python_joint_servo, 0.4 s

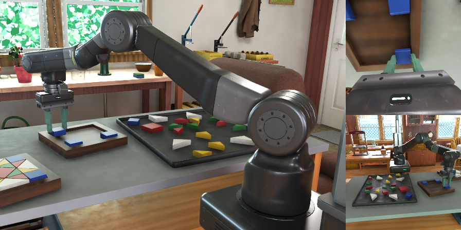R joints -30 74 25 0 81 19, 739 323 912, 0 0 -100, -21 98 0, 40. Torso joints 496. Base. Camera -445 547 1278, 84 -47 -26, -48 -87 2
arm.servo_j([-0.531, 1.293, 0.432, 0.000, 1.419, 0.323])
arm.gripper.move(0.040)
torso.move(0.496)
base.move(0.000, 0.000, 0.000)

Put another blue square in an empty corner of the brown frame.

arm.servo_j([-0.532, 1.312, 0.410, 0.000, 1.421, 0.325])
arm.gripper.move(0.035)
